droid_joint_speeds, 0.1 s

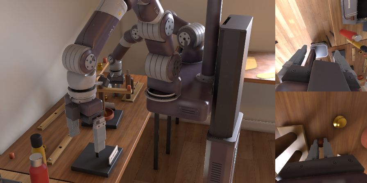R joints 19 74 33 33 0 40 56, 530 -353 16, 0 -1 -100, 96 26 0, 19. L joints 78 20 7 101 0 52 -7, 140 572 371, 0 0 -100, 95 -32 0, 94. Torso joints 775. Base. Camera -275 1185 856, 36 -83 -43, -92 -40 -1

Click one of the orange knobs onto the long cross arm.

[-0.01, -0.70, 0.30, 0.41, 0.00, -0.01, 0.01, 1.00, 0.02, 0.01, 0.00, 0.00, 0.01, 0.00, -0.02, 0.00, 0.002, 0.000, 0.000, 0.00]
